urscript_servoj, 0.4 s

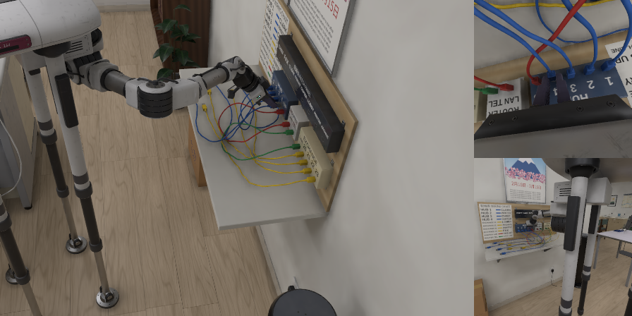R joints 85 102 -98 109 58 -51 64, 792 -309 921, 65 -27 -71, 39 92 1, 14. Torso joints 598. Base. Camera -211 -1331 1988, 47 55 -69, 81 -58 8
servoj([1.4843, 1.7726, -1.7148, 1.9010, 1.0197, -0.8867, 1.1130])
rq_move(223)
set_torso([0.598])
set_base([0.000, 0.000, 0.0000])

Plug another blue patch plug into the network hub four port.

servoj([1.4623, 1.7661, -1.7160, 1.8611, 1.0309, -0.8810, 1.0911])
rq_move(255)
set_base([0.000, 0.000, 0.0002])
